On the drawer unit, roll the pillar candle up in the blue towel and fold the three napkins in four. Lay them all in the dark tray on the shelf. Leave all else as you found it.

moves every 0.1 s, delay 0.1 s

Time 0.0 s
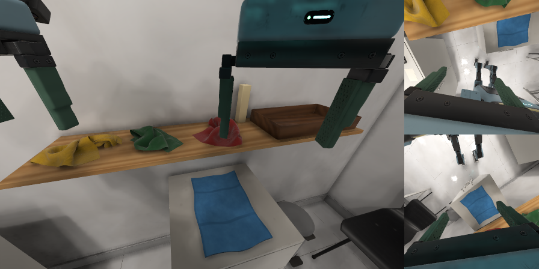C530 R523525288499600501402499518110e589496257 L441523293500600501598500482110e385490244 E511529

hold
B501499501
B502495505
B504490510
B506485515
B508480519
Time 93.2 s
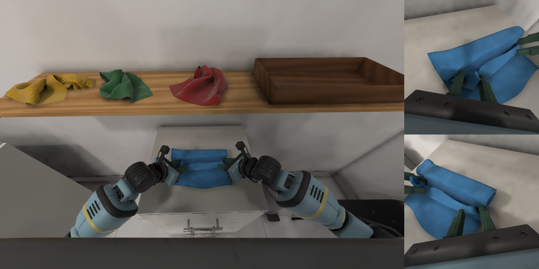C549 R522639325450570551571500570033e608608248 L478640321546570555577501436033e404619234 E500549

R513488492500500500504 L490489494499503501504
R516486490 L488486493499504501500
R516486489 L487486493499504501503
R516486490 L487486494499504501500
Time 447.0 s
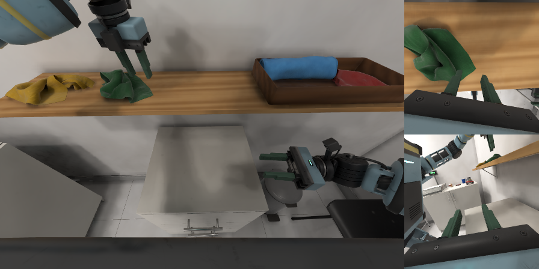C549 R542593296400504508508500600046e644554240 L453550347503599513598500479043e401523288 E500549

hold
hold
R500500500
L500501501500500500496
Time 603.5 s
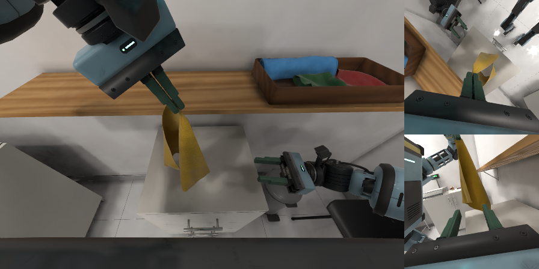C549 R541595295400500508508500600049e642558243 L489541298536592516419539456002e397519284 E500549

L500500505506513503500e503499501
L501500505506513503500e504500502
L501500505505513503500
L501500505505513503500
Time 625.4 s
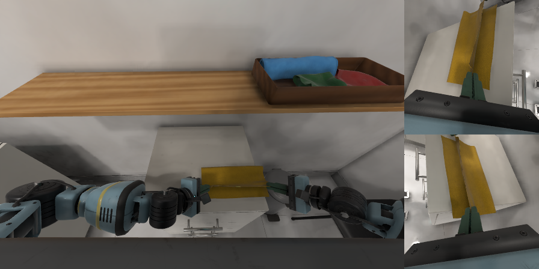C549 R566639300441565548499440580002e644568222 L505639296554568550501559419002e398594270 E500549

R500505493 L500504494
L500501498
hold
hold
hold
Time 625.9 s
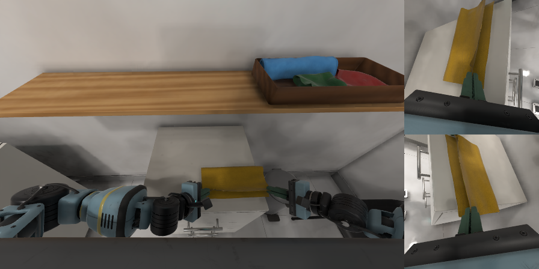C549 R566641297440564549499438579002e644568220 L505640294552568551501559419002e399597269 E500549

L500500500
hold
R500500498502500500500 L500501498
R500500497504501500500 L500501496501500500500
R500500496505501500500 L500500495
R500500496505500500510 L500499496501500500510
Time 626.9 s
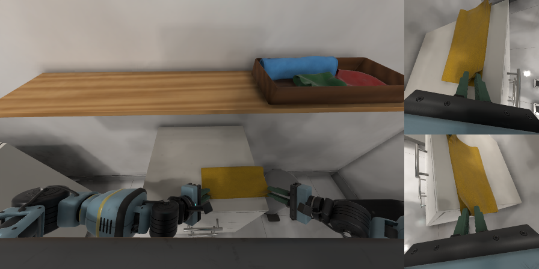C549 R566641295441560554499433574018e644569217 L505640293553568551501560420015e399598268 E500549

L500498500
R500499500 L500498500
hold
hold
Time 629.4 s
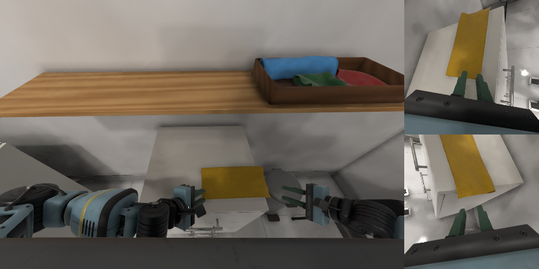C549 R581641294450569552510444582026e647555218 L501634289553569550501559419022e395594268 E500549

R531520506487516500500
R532521504485517501500
R531522502484518502500
R528522501483519504500
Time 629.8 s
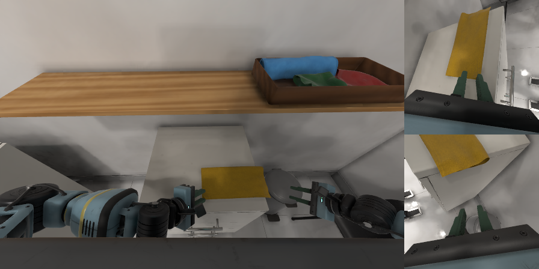C549 R595649297462579548531462587026e646557219 L501634289553569550501559419022e395594268 E500549

R525521499482519506500
R520519498481519507500e497514502
R513517497481518509500e496515507
R507514497481517512500e496515507
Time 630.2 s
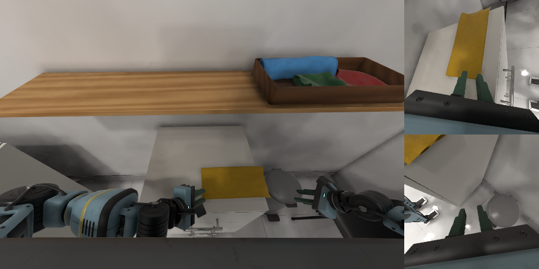C549 R605658296466587536558489581026e645564218 L501634289553569550501559419022e395594268 E500549

R501510498481515514500e496514509
R494505500481514516500e495514512
R488501501481514518500e494515513
R482498503481513521500e493516514
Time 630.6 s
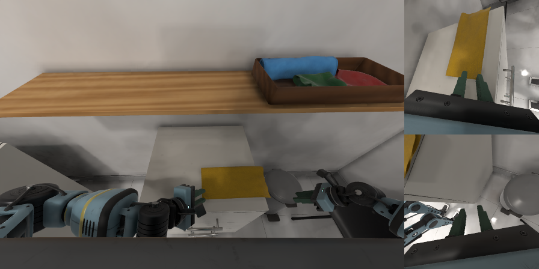C549 R604662296453586519573525563026e643571222 L501634289553569550501559419022e395595268 E500549

R478493506482512522500e493516516
R475490507482511523500e492515516
R473489506483511523500e492514515
R473487507484510522500e491513514
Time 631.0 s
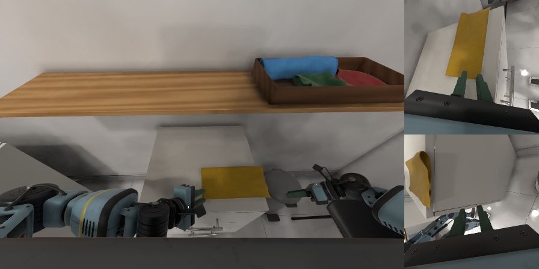C549 R594659298429570508567564537026e640578228 L501634289553569550501559419022e395595268 E500549

R476486509486509521500e492511514
R480484512488507520500e492511514
R483484512490506518500e492510513
R485483512492505516500e493507512
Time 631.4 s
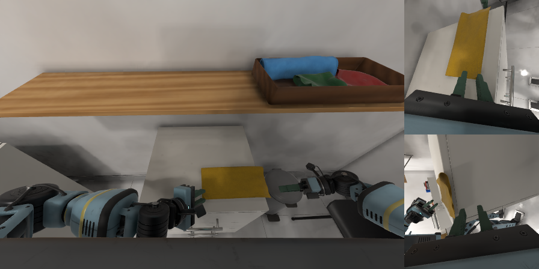C549 R584653302412547506547587514026e636583234 L501634288553569550501559419022e395594267 E500549

R488485511493504514500e494505511
R491488509494503511500e494506509
R494489508496502508500e496504507
R496492506497501506500e497502506
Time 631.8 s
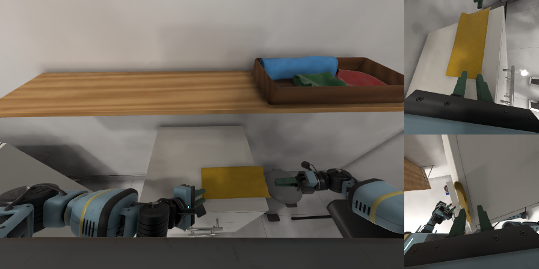C549 R579646307405529507529596502026e633586240 L501634289553568550501559419022e395594268 E500549

R497496504498501504500
hold
hold
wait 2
R498500500500500500509 L494497502497500500500
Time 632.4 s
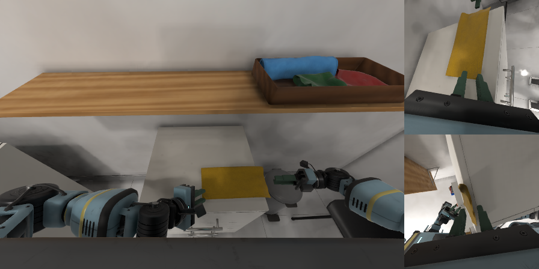C549 R578645308404526508526597500026e632586241 L501634289553569550501559419022e395594268 E500549

R495501500500500500519 L488493504494500500500
R493501500 L486491505493501500500
R493502500500500500511 L487492504493501499500
R493502500 L487492504492500499500
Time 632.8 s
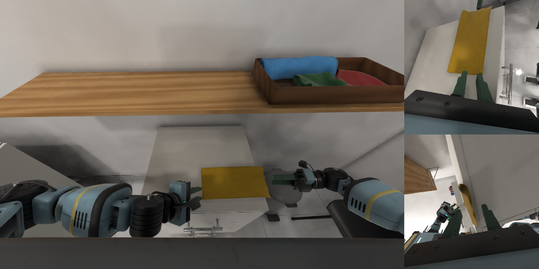C549 R576645308404526508526597500052e632587241 L496631290553572544501552415022e389588268 E500549

R493502500 L486492504492500500500
R491501500 L486492505493500500500
R489500500 L486492505493500500500
R489500500 L486492505492500499500
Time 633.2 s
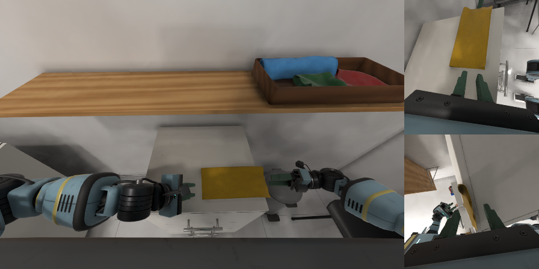C549 R573646308404526508526597500054e632588241 L491628292554576537501543410022e384582268 E500549

R489500500 L487492504493501499500
R488500500 L487496504495501500500
R488500500 L486499504496500500503
R488501500 L486501503496500500500
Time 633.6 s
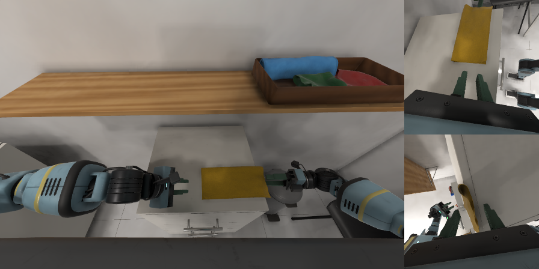C549 R568646308404526508526597500054e631588241 L485625293554579529501534406022e379575267 E500549

R489501500500500500494 L487500504497500499500e490487494
R493500500 L487500504497500499500
R498499500500500501494 L487500503497500500500
R500500500500500501494 L487500503497500500500
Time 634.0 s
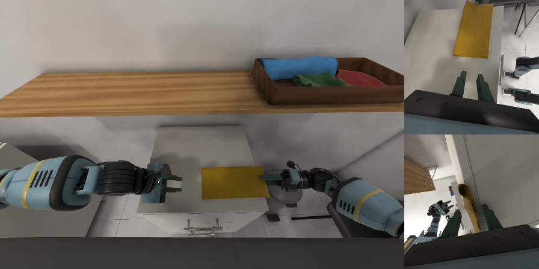C549 R564647308404526508526597500046e630589241 L478625295555580524501528404025e373569263 E500549

R500500500500500501494 L486500503497500500503
R500499500500500501494 L486500503497500499500
R500499500500500501494 L487500504497500499500
R500499500500500501494 L487500504497500500500
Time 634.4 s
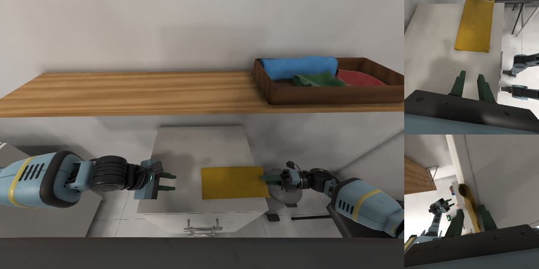C549 R564646308403524508524597500036e630590241 L473625296556580521501525403028e371566260 E500549

R500500500500500501494 L486500503497500500503
R500500500500500501494 L487500503497501499500
R499499500500500501494 L487500504497501499500
R500499500500500500494 L487500503497500500500
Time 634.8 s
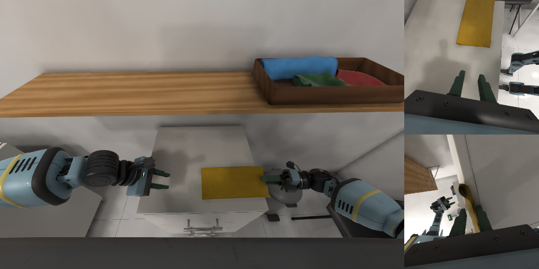C549 R564646308403523508523597500024e630590241 L467625298556581517501520402031e368563257 E500549

R500500500500500500494 L486500503497500500500
R500500500500500500494 L486500503497500500500
R500500500500500500494 L487500504497500500503
R500500500500500500496 L493500502
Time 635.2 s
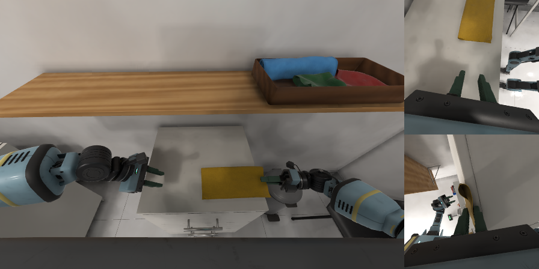C549 R563646308403522508522597500012e630590241 L461625299557581513501516401031e365561254 E500549

R500500500500500500497 L498500501
R500500500500500500497
hold
hold
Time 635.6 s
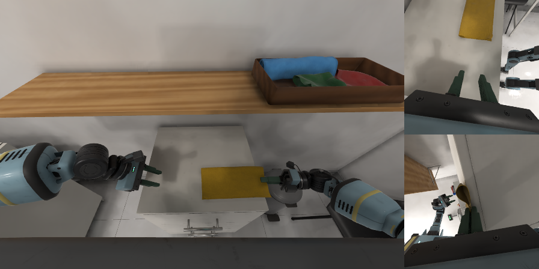C549 R564646308403522508522597500002e630590241 L459625299557581512501514401034e365561253 E500549

hold
R497492500500500495497
R495484500500500489500
R493480500500500487500
R493482499500500487504
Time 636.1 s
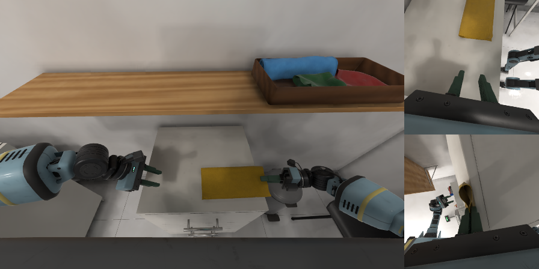C549 R562643308405530508530595500002e633586241 L459625299557581512501514401034e365561253 E500549

R491483499500499486500
R487484499500499485500
R485484500500500484500
R485484499500500484500
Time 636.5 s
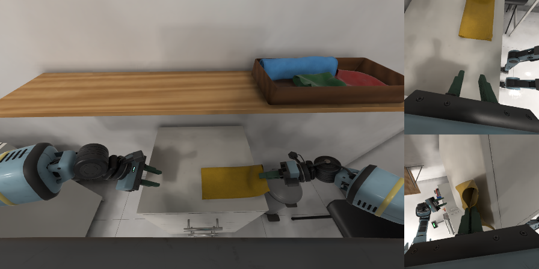C549 R558635308413549507549587501002e638576241 L459625299557581512501514401034e365561253 E500549

R486484499499500484500
R486484499499500485500
R486487500500500486500
R486491500500500486500
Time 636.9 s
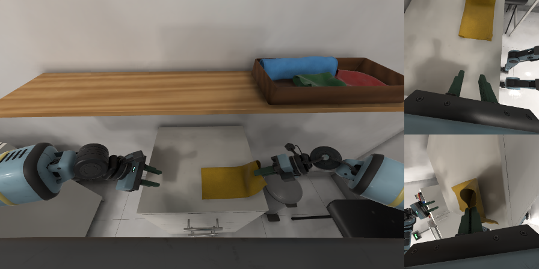C549 R551627307428569508570572501002e638568247 L459625299557581512501514401034e365561253 E500549

R486493500500500486500
R486492500500500486500
R485492499500500486500
R485492500500500486500
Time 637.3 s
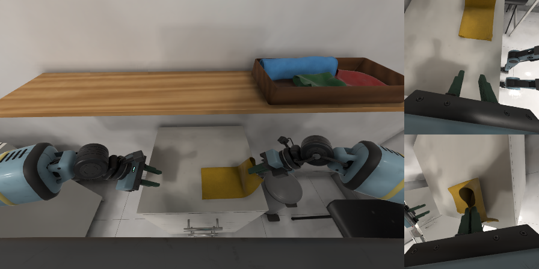C549 R545623307444582508583556501002e634568256 L459625299557581512501514401034e365561253 E500549

R486492500500500487500e484498528
R485492500500500487500
R483495499500500486500
R480499500500500484500
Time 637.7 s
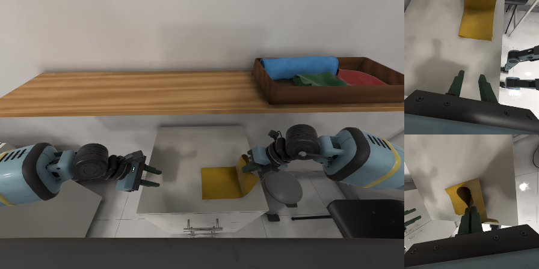C549 R539620307459591508591541501002e629567265 L459625299557581512501514401034e365561253 E500549

R479501500500500484500
R479500500500500484500
R479501500500500484500
R478501500500500485500
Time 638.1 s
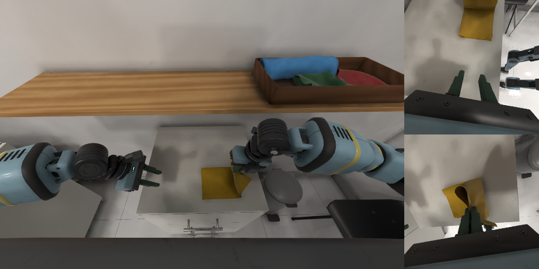C549 R530620307481598508598519501002e614568280 L459625299557581512501514401034e365560253 E500549

R477506500500500485500
R476512500500500485500
R476515500500500485500
R476516500500500485500
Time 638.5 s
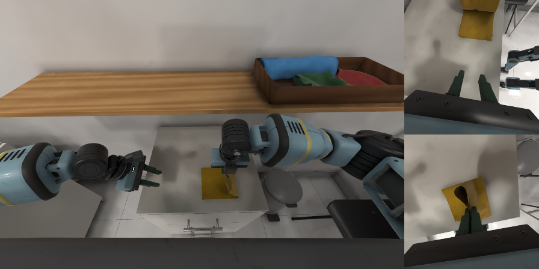C549 R520622307504600508600496501002e594568291 L459625299557581512501514401034e365560253 E500549

R480517500501500487500
R483517500501500489500e462502506
R485518499500500490500e465497505
R487517499500500491500e467494505
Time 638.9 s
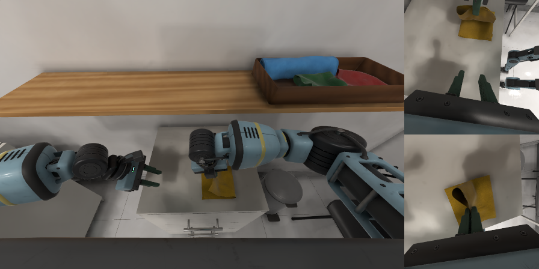C549 R510631307526596509597474501002e571570297 L459625299557581512501514401034e365561253 E500549

R492511500500500494500e479496503
hold
hold
hold
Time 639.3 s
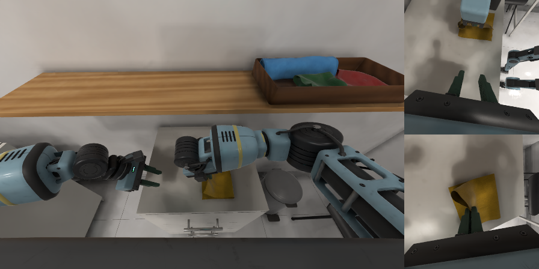C549 R508635307533594509594467501002e565568297 L459625299557581512501514401034e365561253 E500549

hold
hold
hold
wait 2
R499504500500500498500
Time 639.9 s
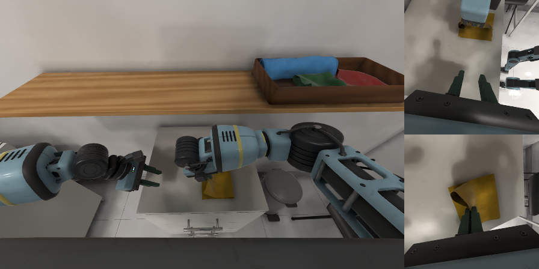C549 R508634307532594509595467501002e565569297 L459625299557581512501514401034e365561253 E500549

R498507500500500497500
R498509499500500496500
R498509499500500496500
R498509499500500496500
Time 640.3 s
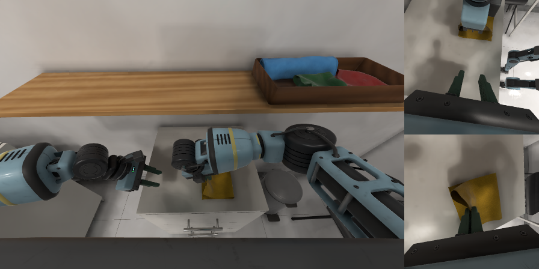C549 R507638307537593509593463501002e562570297 L459625299557581512501514401034e365561253 E500549

R498507500500500497513e489497500
R498504500500500498500e492495501
hold
hold
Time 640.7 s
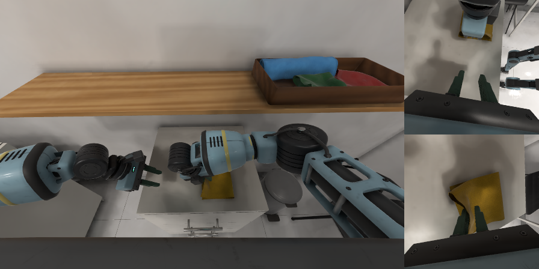C549 R506640306540591509591459501015e558570297 L459625299557581512501514401034e365561253 E500549

R500499501500500500516
hold
hold
hold
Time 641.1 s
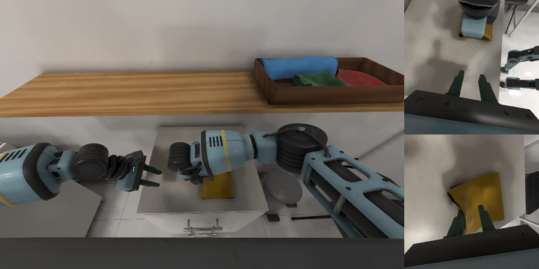C549 R506640307540591509591459501031e558569297 L459625299557581512501514401034e365561253 E500549

R500500499500500500515
hold
R500499500
hold
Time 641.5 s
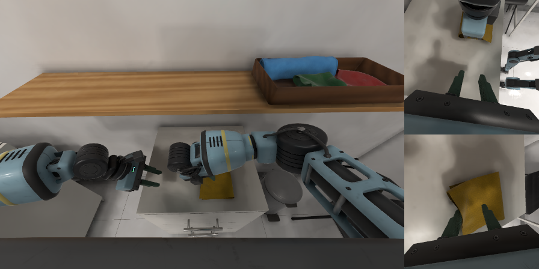C549 R506640307540591509591459501046e558569297 L459625299557581512501514401034e365561253 E500549

hold
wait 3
R500500500500500500507
R498499500500500501500
R496499500500500503508
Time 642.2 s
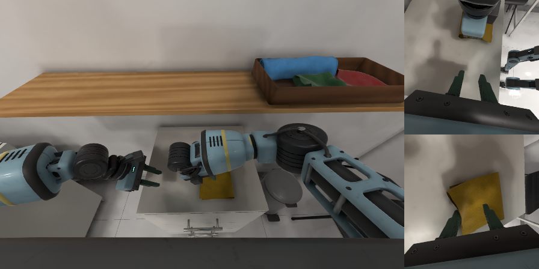C549 R506640307540591509591459501053e558569297 L459625299557581512501514401034e365561253 E500549

R495498500500500503500
R495498500500500503506
R494498500500500503500
R495497500500500504500
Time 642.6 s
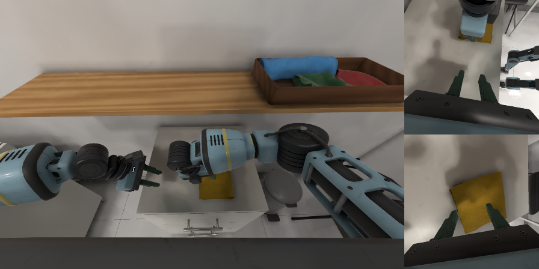C549 R504639307536593509593464501066e558569297 L459625299557581512501514401034e365561253 E500549

R497494500500500505500
R500489500500500506500
R501487500500500507500
R502486500500500507497
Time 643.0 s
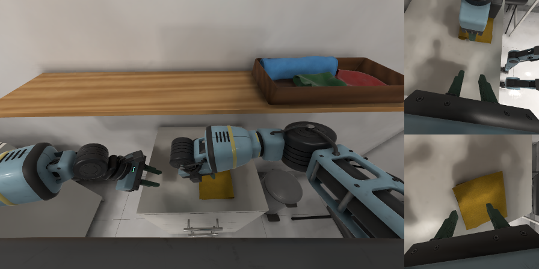C549 R503635307527596509596473501066e563568297 L459625299557581512501514401034e365561253 E500549

R511485500500500509500
R521484499500500511496
R526484499500500511500
R526485500500500511500
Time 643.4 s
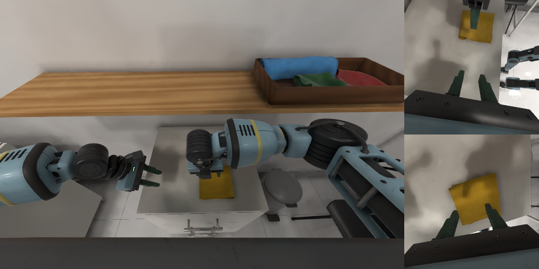C549 R509629306515599509599485501061e574566297 L459625299557581512501514401034e365561253 E500549

R525492501502500509500
R525501501504500506495
R525505502505500505500
R526505502505500505500
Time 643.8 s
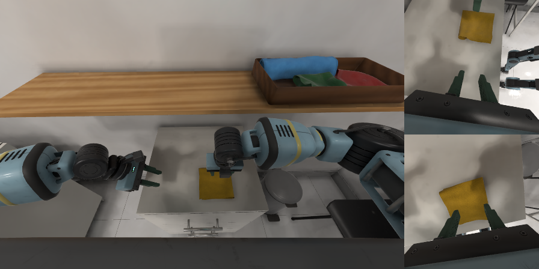C549 R520626307502599513600497501056e593565293 L459625299557581512501514401034e365561253 E500549

R526505502505500505500
R524505502505500505500e531498482
R515503502503500503500
R505501501
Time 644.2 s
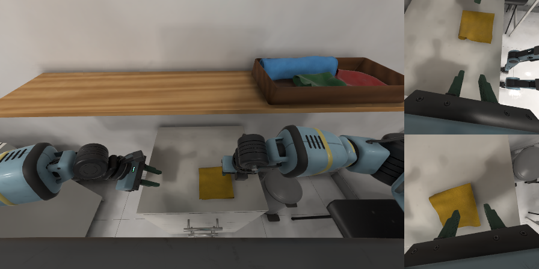C549 R531628308495598520600505501056e607565286 L459625299557581512501514401034e365561253 E500549

hold
hold
R497512501500500500497
R495524502500500500496
